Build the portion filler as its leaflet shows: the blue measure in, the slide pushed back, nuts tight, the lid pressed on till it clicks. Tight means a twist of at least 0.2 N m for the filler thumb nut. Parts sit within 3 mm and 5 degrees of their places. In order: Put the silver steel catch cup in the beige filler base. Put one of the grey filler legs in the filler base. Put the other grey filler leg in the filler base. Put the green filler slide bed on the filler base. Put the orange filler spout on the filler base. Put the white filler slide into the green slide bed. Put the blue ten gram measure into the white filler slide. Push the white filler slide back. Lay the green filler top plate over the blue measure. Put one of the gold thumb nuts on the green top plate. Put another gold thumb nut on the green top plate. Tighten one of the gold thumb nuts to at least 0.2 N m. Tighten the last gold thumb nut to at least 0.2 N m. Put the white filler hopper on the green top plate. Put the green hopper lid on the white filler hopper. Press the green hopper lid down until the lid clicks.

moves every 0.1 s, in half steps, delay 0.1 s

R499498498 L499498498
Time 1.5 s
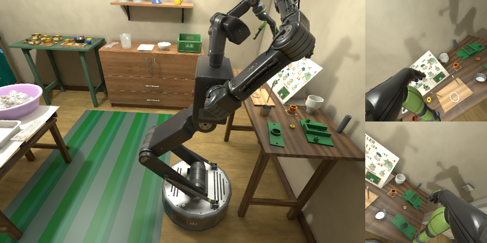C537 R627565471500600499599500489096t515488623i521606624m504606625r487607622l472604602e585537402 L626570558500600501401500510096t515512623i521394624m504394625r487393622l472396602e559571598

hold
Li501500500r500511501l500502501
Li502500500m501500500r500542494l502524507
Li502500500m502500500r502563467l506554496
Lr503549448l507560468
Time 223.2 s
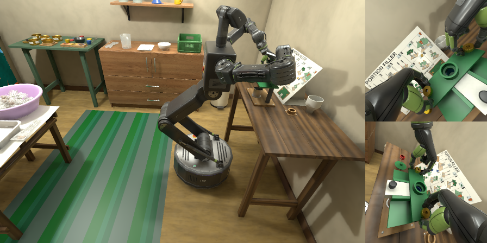C537 R648623532501600499540500592027t515527624i524570625m506568625r490540562l479540556e610584441 L650624576501600501400501504031t515476625i524431626m506430625r490460566l479461559e626567653

R499504498499400503500t500497500m500502500l500499504 L497502499500400500500i500499500
R498502501499396503500 L497502499502396499500i500498500e519452394
R497502503499392503500 L496502499501396502500e495438392
R497502505498392501500m500501501 L496502499501394502500e476430392
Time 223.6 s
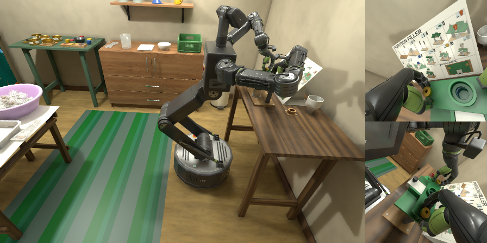C537 R649623531501600499475501597031t515524624i524570625m506569625r490540566l479539560e622593450 L650624576501600501419502442031t514476624i524431625m506430625r490460566l479461559e628553631

R497502503498398501500t500504501i500496501m500496501 L497502499500398500500t501495500i500504500m500505500e477450406
R497502503499414503500i500496500 L497502497498414501500
R497502503499434503500t500505500i500495500m500495500 L499502498498436501500t502495500i500505500m500505500
R499504503498464501500t500506500i500494500m500499500 L500502500499468503500t501496500i500502500m500505500
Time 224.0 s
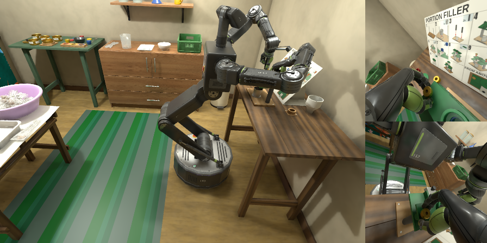C537 R649623532501600500419501559025t515526625i524566625m506566626r490540566l479539560e632594463 L650624576501600501475501403023t514472624i524434625m506435625r490460566l479461559e626548617

Rt499506500 Lt502501500i500499500m500505500
Rt498503499i499499499m500498499 L497502499500498500500t503498500i500501500m500501500
Rt499507497i499498498m500495498r500500498l500500499 L497502499500500500500t502494499i499504499m500501499r500500499
R498504501t500511496i499495498m500494498r500500497l501500497 Lt502489497i499506498m500502498r500500497l500500497
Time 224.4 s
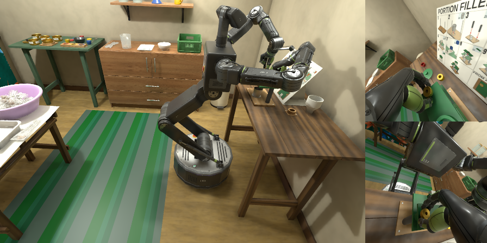C537 R649623532501600499414501551022t516528625i524565625m506565625r490540566l479539560e633594464 L650624576501600501484502401022t513472624i524434626m506437626r490460566l479461559e626548616

Rt500512497m500494498 L500502500t502488497i499506498m500504498
R498502501500508500500r500500497l501501497 L500502500498510501500i499507498m500505498r500500497
R498502501500534500500r500500497e484496472 L498502501498536501500i499507499r500500497l501499498e494494515
R498502501500564500500r500500497l500500498 L499502503500564500500l501499498
